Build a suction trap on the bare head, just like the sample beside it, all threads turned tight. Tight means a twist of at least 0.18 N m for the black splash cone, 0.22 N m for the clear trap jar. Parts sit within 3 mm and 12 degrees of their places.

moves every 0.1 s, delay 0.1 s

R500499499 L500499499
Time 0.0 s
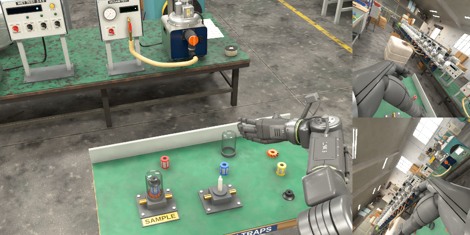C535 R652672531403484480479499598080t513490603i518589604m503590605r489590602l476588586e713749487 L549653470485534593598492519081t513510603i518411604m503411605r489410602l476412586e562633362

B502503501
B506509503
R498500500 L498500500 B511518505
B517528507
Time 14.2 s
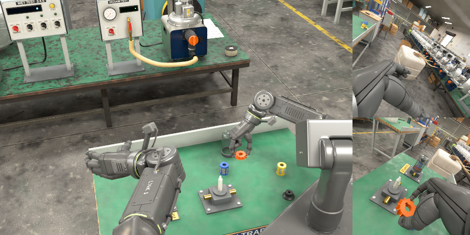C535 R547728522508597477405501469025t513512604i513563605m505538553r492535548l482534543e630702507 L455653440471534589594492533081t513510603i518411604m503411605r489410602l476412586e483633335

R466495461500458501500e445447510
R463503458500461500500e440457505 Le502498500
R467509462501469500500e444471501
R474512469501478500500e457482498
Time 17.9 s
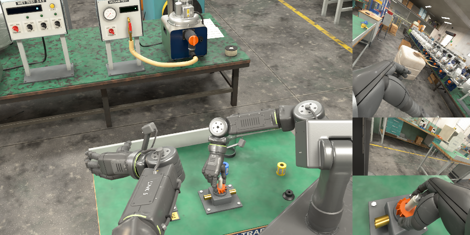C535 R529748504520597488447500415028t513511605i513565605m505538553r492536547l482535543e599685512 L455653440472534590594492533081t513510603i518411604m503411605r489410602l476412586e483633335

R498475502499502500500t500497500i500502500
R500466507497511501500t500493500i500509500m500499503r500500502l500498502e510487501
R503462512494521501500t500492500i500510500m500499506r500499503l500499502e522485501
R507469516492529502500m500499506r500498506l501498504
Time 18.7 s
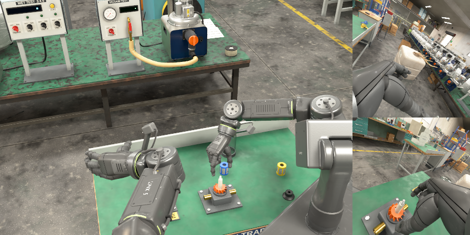C535 R532732511507595469415489448042t513502605i513576606m505536561r492534553l482534547e616681512 L455653440472534590594492533081t513510603i518411604m503411605r489410602l476412586e483633335

R512499516490535502500e539503494
R513501516490535502500l500500501
R513502515490535503500r500500501l500500501
R513503515490536503500
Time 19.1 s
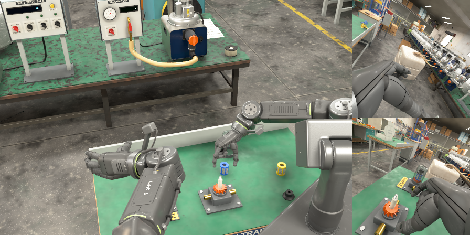C535 R535732516489590459402483489041t512502605i513576606m505536562r492534555l482533550e630683509 L455653440472534590594492533081t513510603i518411604m503411605r489410602l476412586e483633335

R513504515490536502500
R513504515490535502500
R512504514490535502500
R512504514490535502500
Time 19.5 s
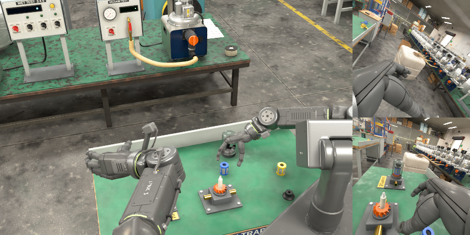C535 R539734522469585457407482532041t512502605i513576606m505536562r492534556l482533550e642685504 L455653440472534590594492533081t513510603i518411604m503411605r489410602l476412586e483633335

R512505514490536502500
R512505514490535502500e520504490
R511505514490534503500e517508490 Le500499501
R510507514491534503500e513508492
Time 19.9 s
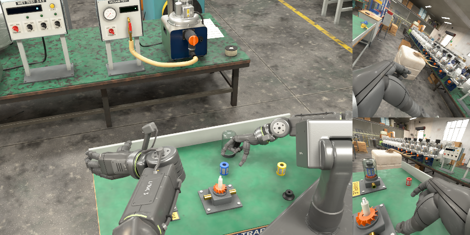C535 R542735526452580464426485565041t512502605i513576606m505536562r492534556l482533551e648685500 L455653440472534590594492533081t513510603i518411604m503411605r489410602l476412586e483633335

R510508515491535502500e508507494
R510511518491536502500
R509514520491536503500
R507518521492531503500
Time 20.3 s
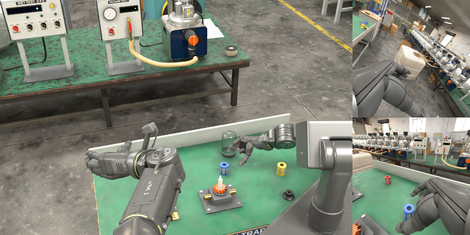C535 R546739533437575479463494593041t512502605i513576606m505536562r492534556l482533551e651688498 L455653440472534590594492533081t513510603i518411604m503411605r489410602l476412586e483634335

R504520519494524503500
R502516513497515502500
hold
hold
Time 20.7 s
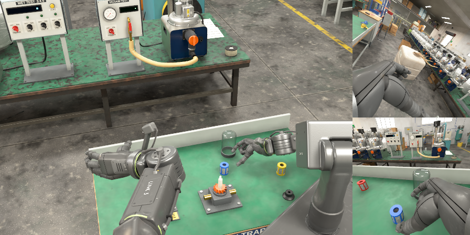C535 R547745539431572491487500599041t512502605i513576606m505536562r492534556l482533551e649689500 L455653440472534589594492533081t513510603i518411604m503411605r489410602l476412586e483634335

hold
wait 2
Rt500499500i500501500m500500501
Rt500497500i501504500m500500508
Rt500493500i504508500m499508526
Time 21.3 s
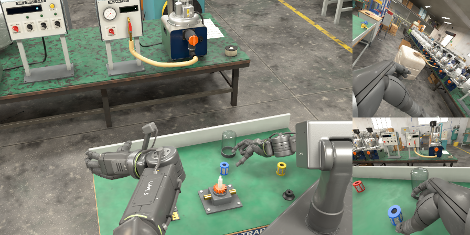C535 R547746539431572493490500599042t512502605i513576606m505536562r492534556l482533551e648690500 L455653440472534590594492533081t513510603i518411604m503411605r489410602l476412586e483634335

Rt500490499i505510499m499532539
Rt500491498i506508498m500546533
Ri504505499m501539517
Rm501525502
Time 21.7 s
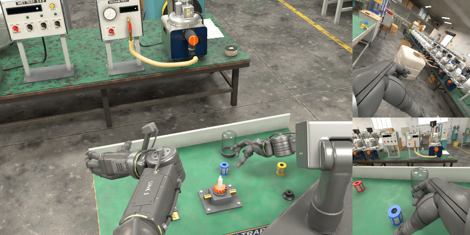C535 R547746539431572493490500599070t512493604i518587605m504563603r492534556l482533551e648690500 L455653440472534590594492533081t513510603i518411604m503411605r489410602l476412586e483634335

Rm501512499
hold
hold
Rm500501500
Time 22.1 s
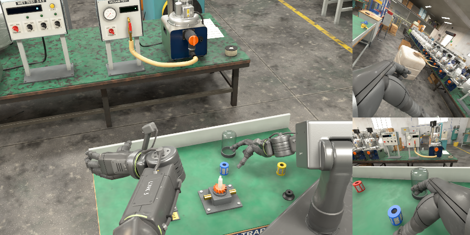C535 R547746539431572493490500599080t512490603i520589604m505589605r492534556l482533551e648690500 L455653440472534590594492533081t513510603i518411604m503411605r489410602l476412586e483634335

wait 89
R493506499t500512502i500495501m500494500
R487514498t500518502i500489501m500489500
R481520497499500499500t500517501i500487501m500488500
R479522496t500506500i500488500m500488500
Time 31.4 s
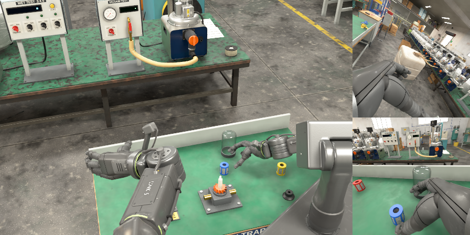C535 R545749539431572493490500599066t512503605i520581606m505581605r492534556l482533551e646690501 L455653440472534590594492533081t513510603i518411604m503411605r489410602l476412586e483634335

R480520496t500503500i500491500m500493500
R484516496t500502500i500496500m500495500
R490510497i500501500m500499500
Rt501509500i500498500m500497500r500500499l500500499
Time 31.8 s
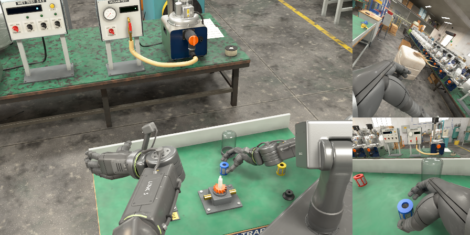C535 R538756539431572492489501599050t512508605i520571606m505572605r492534556l482533551e637693506 L455653440472534589594492533081t513510603i518411604m503411605r489410602l476412586e483634335

Rt500501500i500499500m500499500r499500500
Rt501507499i500495499m500495499r500500499l500500499
Rt500496500i500499500m500499500r500500501
hold
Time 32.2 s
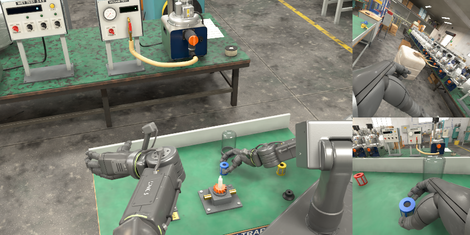C535 R537756539431572492490501599042t513514604i520568605m505569605r492534555l482533550e637693506 L455653440472534590594492533081t513510603i518411604m503411605r489410602l476412586e483634335

Rt500503500i500495500m500496500l500500501
Rt500512500i500489500m500490500
Ri500488500m500488500r500500499
Rt500511500i500489500m500488500
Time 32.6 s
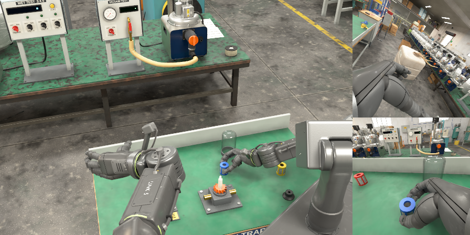C535 R537756539431572492490501599028t513519605i520560606m505561605r492534556l482533550e637693506 L455653440472534590594492533081t513510603i518411604m503411605r489410602l476412586e483634335

Rt500502499i500499499m500500499l501500499
R500498499t500507498i499499499m500500499r500500498l501500498
R500494497t501513496i499497498m500498498r500500497
R499488493t501511497l501500498
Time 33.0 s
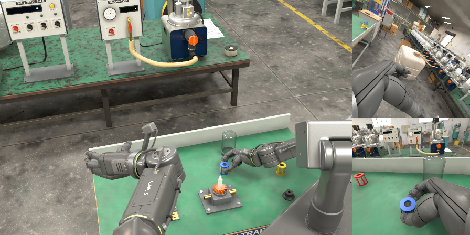C535 R537756538431572492490501599026t513521604i520560605m505561605r492534554l482533549e637693506 L455653440472534590594492533081t513510603i518411604m503411605r489410602l476412586e483634335

R498476486501498500500t501511498i499493499m500494499r500500498l501500498
R497463477501494500500t501510498m500493498r500500498l500500498
R495452471500489500500r500500498l500500498
R494448466500484501500m500494498r500500498l500500498
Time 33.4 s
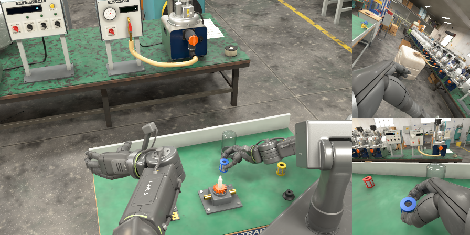C535 R536745532432572489484500599026t513521604i520559605m505560605r492534551l482533546e640690504 L455653440472534590594492533081t513510603i518411604m503411605r489410602l476412586e483634335

R493447463500480501500
R493448462500477501500r500500498l500500498
R492453459500475500500
R491461454500474501500
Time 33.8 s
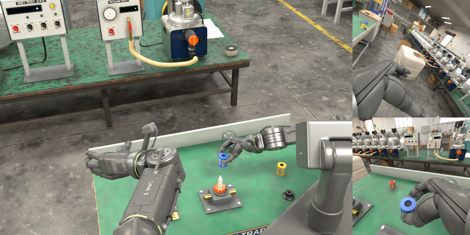C535 R534730521435572475464500593026t513521604i520559605m506560605r492534549l482533545e644687503 L455653440472534590594492533081t513510603i518411604m503411605r489410602l476412586e483634335

R491477454500478501500r500501499l500501499
R493496461500484501500
R495507473e494497503
hold
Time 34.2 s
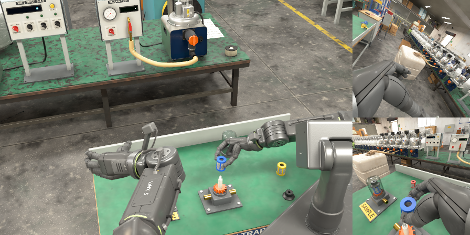C535 R531723507443572461443499582026t513521604i520559605m506560605r492534548l482534543e644684502 L455653440472534590594492533081t513510603i518411604m503411605r489410602l476412586e483634335

Rm499495499r499501499l500501499
R501501498500499500500
hold
hold
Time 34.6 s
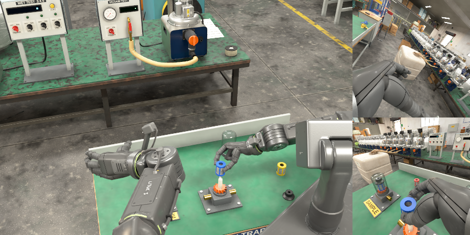C535 R530725504443572460441499581026t513521604i520559605m505560605r491535547l482535543e643684503 L455653440472534590594492533081t513510603i518411604m503411605r489410602l476412586e483633335

hold
R500501498502500498500
R500504497503500496500
R500508497503500497500
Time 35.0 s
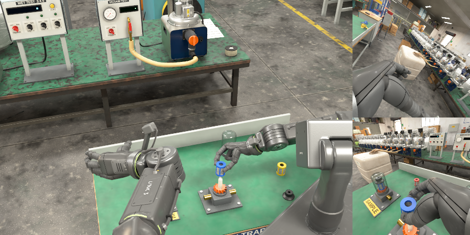C535 R530726504445574461441499581026t513521604i520559605m505560605r491535547l482535543e643684503 L455653440472534590594492533081t513510603i518411604m503411605r489410602l476412586e483633335

R500512498502500498500
R501518499
R501523499
R501524499
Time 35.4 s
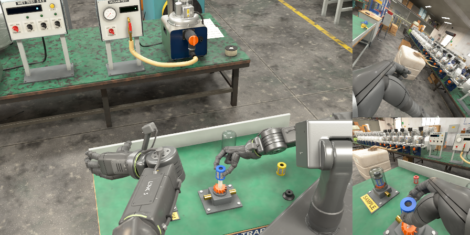C535 R530730504446575462441499581026t513521604i520559605m505560605r491535547l482535543e642684504 L455653440472534590594492533081t513510603i518411604m503411605r489410602l476412586e483633335

R500522499
R500519499
R500515499
R501511499
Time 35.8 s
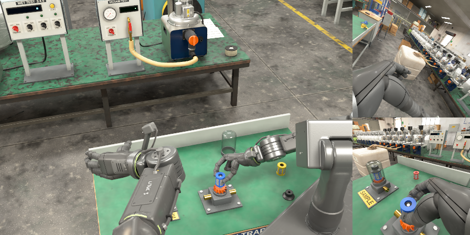C535 R530739504446575462441499581026t513521604i520559605m505560605r491535547l482535543e640687505 L455653440472534590594492533081t513510603i518411604m503411605r489410602l476412586e483633335

R501507499
hold
R500501499
hold
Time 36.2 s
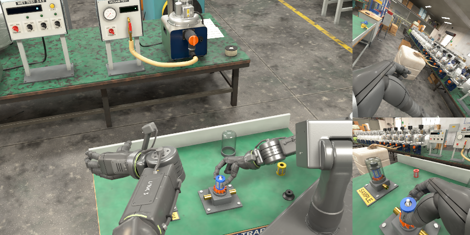C535 R530741504446575462441499581026t513521604i520559605m505560605r491535547l482535543e640688505 L455653440472534590594492533081t513510603i518411604m503411605r489410602l476412586e483633335

Rt500511497r500501500
hold
hold
R501499500t500506499i500497499m500497499
Rt501500500i500500501m500499500r500499500
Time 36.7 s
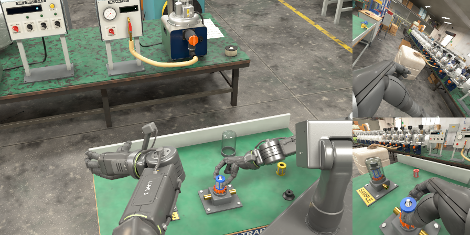C535 R530741504446575462441499581026t512521604i520559605m505560605r491536547l482535542e640688505 L455653440472534590594492533081t513510603i518411604m503411605r489410602l476412586e483633335

R502498500t500499500i500501500m500501500
R503496501t500499500i500502500m500502500
R509490504501499500500t500498500i500502500m500503500
R517484508503497499500t500497500i500503500m500503500
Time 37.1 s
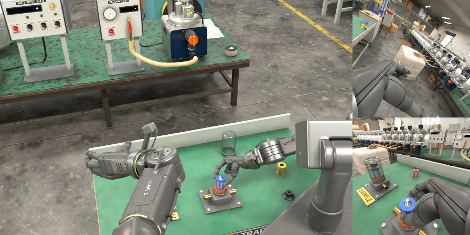C535 R531740504446575462441499581029t513519604i520560606m505561605r491535547l482535542e640688504 L455653440472534590594492533081t513510603i518411604m503411605r489410602l476412586e483633335

R534481510509490496500t500491500i500508500m500508500r500500502l500499501
R548483509514482492500t500488500i500512500m500511500r500499503l500499504
R555488504519476490500t500490500r500498504
R556494500520472489500r500499505l501499505
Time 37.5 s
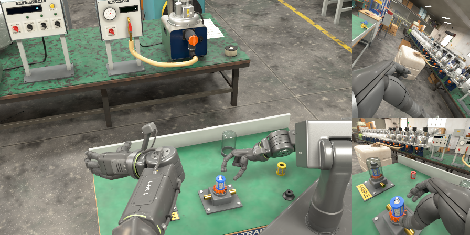C535 R543735508456582464432495573049t512509605i520571606m505571605r492534550l482534545e654687496 L455653440472534590594492533081t513510603i518411604m503411605r489410602l476412586e483633335

R555499498521471489500m501501500
R555501498522471488500r500501503l501499503
R556504497522471488500r500500502e529515468
R558508497522471488500l500500501e527517466
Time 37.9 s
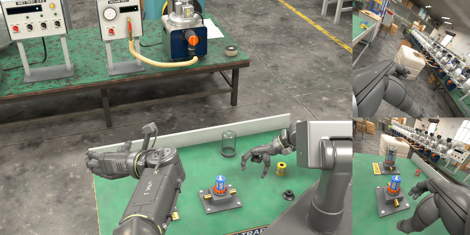C535 R563735507478595476411491545056t512505604i520574606m506573605r492534554l482532549e665692485 L455653440472534590594492533081t513510603i518411604m503411605r489410602l476412586e483633335

R560517497520473488500e528517462
R559525498518476489500e525516461
R550528498513483492500
R537527499509489494500
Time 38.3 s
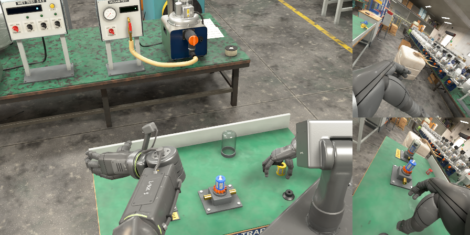C535 R580740507494600492402495517056t512505604i520574606m506573605r492534555l482533550e672697474 L455653440472534590594492533081t513510603i518411604m503411605r489410602l476412586e483633335

R522518499
R510509499
hold
hold
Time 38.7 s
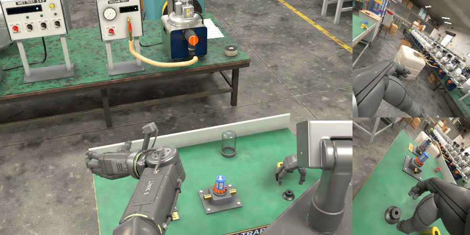C535 R590747507499600500400499507056t512505604i520574606m506573605r492534555l482533550e676698467 L455653440472534590594492533081t513510603i518411604m503411605r489410602l476412586e483633335

hold
R500507499t500503500m500497500
R500516498500499500500t500505500i500497500m500495500
R500523498t500505500m500495500
R500525498t500505500m500496500
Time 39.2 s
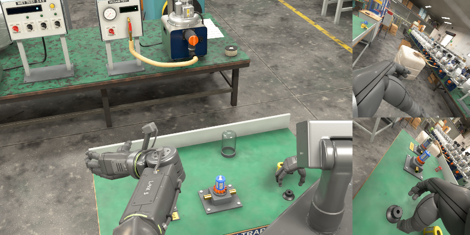C535 R590749506500600500400500507052t513507604i520573606m506571605r492534555l482533550e675698468 L455653440472534590594492533081t513510603i518411604m503411605r489410602l476412586e483633335

R500524498t500503500i500497500e498500504
R501520498i500497500e498501503
R501512499i500497500e499503501
R501505499t500502500i500500499m500499500
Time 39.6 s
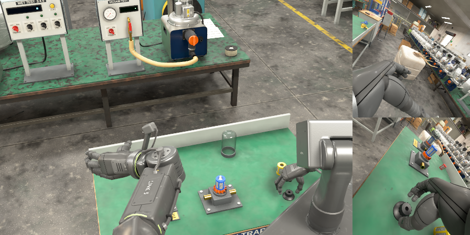C535 R590758506500600500400500507043t513512604i520569606m506567606r492534555l482533550e675698469 L455653440472534589594492533081t513510603i518411604m503411605r489410602l476412586e483633335

Rt500507499i500498499m500496499r500500499l500500499
Rt500499500m499500500r500500501l501500500
Rt500498500m500501500
Rr500500501l500500501
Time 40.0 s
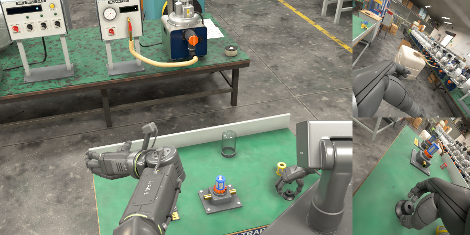C535 R590759506500600500400500507039t513514604i520567605m505565605r492534555l482533550e675698469 L455653440472534590594492533081t513510603i518411604m503411605r489410602l476412586e483633335

hold
hold
R499499499
hold
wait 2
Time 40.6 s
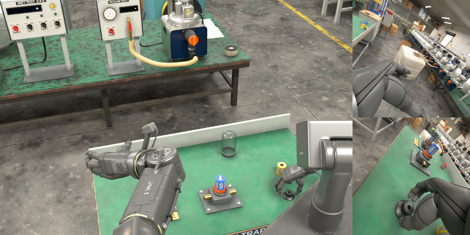C535 R590759506500600500400500507042t512512604i520567605m506567605r492534556l482533550e675698469 L455653440472534590594492533081t513510603i518411604m503411605r489410602l476412586e483633335

Rt500503500i500498500m500497500
Rt500509500i500492500m500492500
Rt500512500i500489500m500488500
Rt500511500i500489500m500488500
R500499499t500501499i500500501m500499499
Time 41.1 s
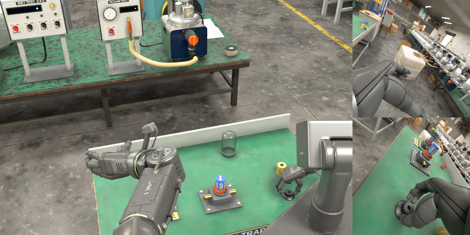C535 R590759506500600500400500507028t513519604i520560605m506559605r492534556l482533550e675698469 L455653440472534590594492533081t513510603i518411604m503411605r489410602l476412586e483633335

R499497499t501507498i500499499m500497498r500500498l500500499
R495491499500499500500t501514496i499496498m499495497l501500498
R489482498500497500500t501516495i499493498m499492497r500500497
R477468497501493500500l501501498
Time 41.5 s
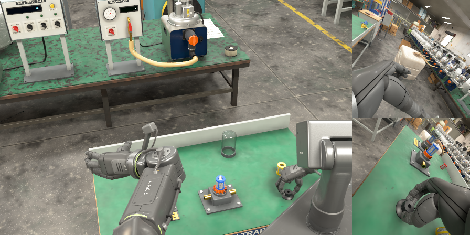C535 R589757506500600500400500506021t513523604i520557605m505557605r492534554l482533549e674698471 L455653440472534590594492533081t513510603i518411604m503411605r489410602l476412586e483633335

R465456496501489500500t501515496i499493499m500490497r500500498l501500498
R453452495500483500500t500511497m500491497r500500498
R446455495500477500500t500510498i499495499m500493498r500500498l500500498
R439462495500471500500t500513497i499495499m500492498r500500498l500500498
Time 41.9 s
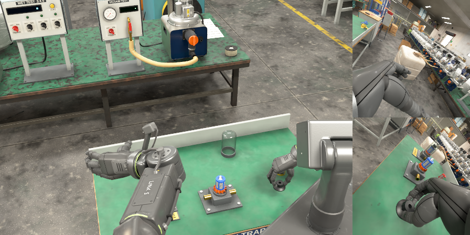C535 R579745506500600500400500495020t513523604i520556605m505556605r492534552l483533547e669695479 L455653440472534590594492533081t513510603i518411604m503411605r489410602l476412586e483633335

R436469494500467500500t501515496i500494498m500492497r500500498
R433474493500464500500t501516495m500491497r500500498l500500498e424461551
R432476493500463501500r500501498
R431478493500462501500l500501499
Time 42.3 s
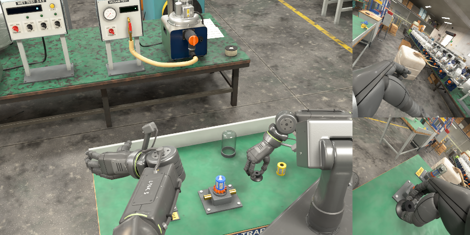C535 R555733505501600500411501454020t513523604i520556605m505556605r492533549l482533544e642680503 L455653440472534589594492533081t513510603i518411604m503411605r489410602l476412586e483633335

R433480493500463501500
R445489493500469501500
R460497494500477501500r500501499l500501499
R479501496500487501500
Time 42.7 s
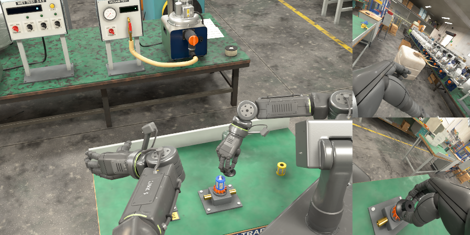C535 R533727504501600500437500422020t513524604i520556605m505556605r492534548l482534544e615675511 L455653440472534589594492533081t513510603i518411604m503411605r489410602l476412586e483633335

hold
R499500499
Rt500510497i499496499m500493497r499501499l500501500
hold
